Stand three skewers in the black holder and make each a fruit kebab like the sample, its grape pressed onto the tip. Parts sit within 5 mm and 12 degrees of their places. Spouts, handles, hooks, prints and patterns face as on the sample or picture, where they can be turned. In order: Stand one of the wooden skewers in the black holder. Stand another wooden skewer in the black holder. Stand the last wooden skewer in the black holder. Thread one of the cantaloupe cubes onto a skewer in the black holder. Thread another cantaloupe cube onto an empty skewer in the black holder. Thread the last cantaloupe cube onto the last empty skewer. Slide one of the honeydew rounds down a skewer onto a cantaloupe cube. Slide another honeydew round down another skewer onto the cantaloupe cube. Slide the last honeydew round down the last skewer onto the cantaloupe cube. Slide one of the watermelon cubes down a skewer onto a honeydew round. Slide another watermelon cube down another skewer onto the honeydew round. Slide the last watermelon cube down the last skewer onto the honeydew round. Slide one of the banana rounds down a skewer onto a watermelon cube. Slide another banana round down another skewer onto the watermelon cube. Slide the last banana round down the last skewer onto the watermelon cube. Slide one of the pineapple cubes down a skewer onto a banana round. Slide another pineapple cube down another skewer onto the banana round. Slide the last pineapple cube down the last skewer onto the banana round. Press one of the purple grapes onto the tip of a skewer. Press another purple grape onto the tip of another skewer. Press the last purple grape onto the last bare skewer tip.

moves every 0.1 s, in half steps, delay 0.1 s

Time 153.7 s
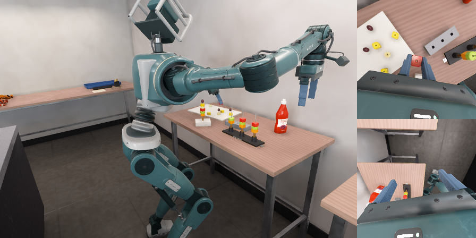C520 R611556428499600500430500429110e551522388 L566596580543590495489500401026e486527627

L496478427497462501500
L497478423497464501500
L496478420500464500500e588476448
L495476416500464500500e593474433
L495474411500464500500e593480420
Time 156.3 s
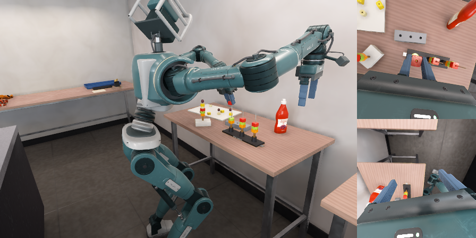C520 R611556428500600500430500429110e551522387 L571583533536591522553499415026e531518592

L501516503
L500518500
L501524498
L501532498
L500546500
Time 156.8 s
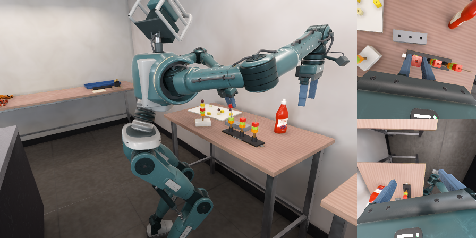C520 R611556428500600500430500429110e551522387 L572589533536591522553499415026e532521592

L500558500
L500556500
L500546500e505520493
L499530502
L500514500
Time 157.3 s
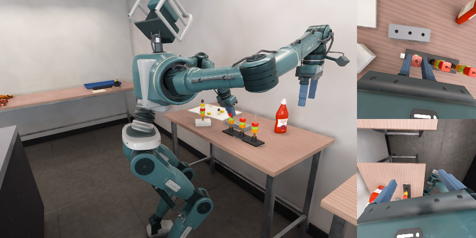C520 R611556428500600500430500429110e551522388 L572602533536591522553500415026e534528590

hold
hold
hold
L499504502500500500512
L500500500
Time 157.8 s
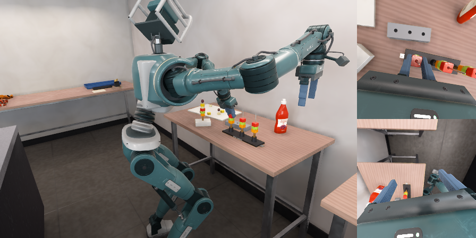C520 R611556428500600500430500429110e552522388 L572603533536591522553499415028e534529590

hold
L500496500
L498494499
L496488499
L497478497
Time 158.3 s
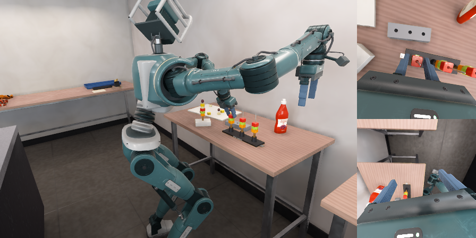C520 R611556428499600500430500429110e552522388 L571602533536591522553499415038e534528590

L504466501
L521458518500502500500
L535460540500502500497
L533474564
L524490584501502498500
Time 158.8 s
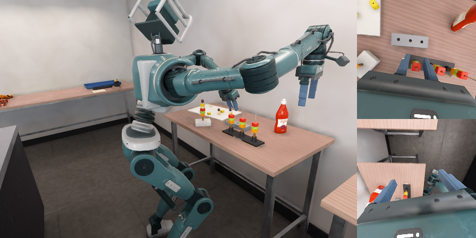C520 R611556428500600500430500429110e552522388 L576593539537591521552499415035e531524594

L508510598503504497500e447500566
L496522604503504497500e438502569
L489528604501502496500
L485532603501502496500
L485532603501504496500
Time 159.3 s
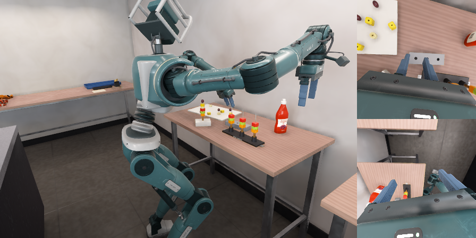C520 R611556428499600500430500429110e552523388 L576597567540589522550499413035e516525612

L489530604503504497500e425514550
L489530606503504497500e426514542
L487532604501502496500e431514533
L482542595501502496500
L477550585
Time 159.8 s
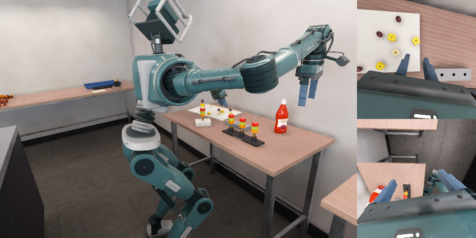C520 R611556428500600500430500429110e552522388 L573606596544587522547499412035e495529625

L476550568501502498500
L481544548
L490530528
L495514513
L499506504
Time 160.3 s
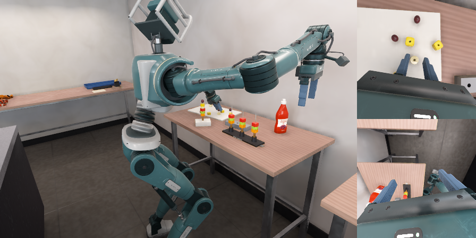C520 R611556428499600500430500429110e551522388 L568617610545587522546499411035e484535628

hold
hold
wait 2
L500502500
L500510500
L500522500
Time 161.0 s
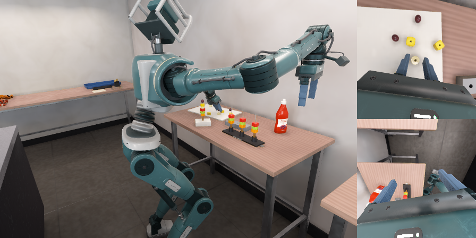C520 R611556428500600500430500429110e551522388 L568618610545586522546499411035e484535628

L502528501
L502522501e511502498
L500514500
hold
hold
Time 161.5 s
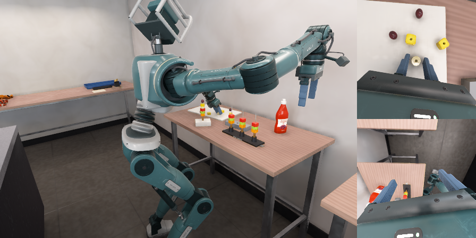C520 R611556428499600500430500429110e552523388 L568624610545587522546499411035e486537628

L500500500500500500497
L500500500500500500496
hold
L500500500500500500497
hold
